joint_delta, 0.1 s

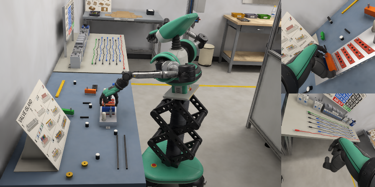R joints 88 104 -50 126 93 -79 30, 400 -386 210, 0 2 -100, 100 -6 0, 12, tips 17 27 106, 17 66 108, 6 43 74, -10 40 66, -21 40 59. L joints 80 144 -79 129 89 -44 23, 257 563 79, 0 0 -100, -86 -50 0, 50, tips 15 -3 124, 15 -92 125, 6 -45 63, -10 -42 56, -22 -42 51. Torso joints 213. Base. Camera -522 1863 897, 36 -82 -44, -90 -43 7

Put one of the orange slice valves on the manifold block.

R464384518517394452643501t500500500i500500500m500500500r500499500l500500500 L500501501500502499499502t500502500i500499500m500500500r500500500l501501501 B500500500
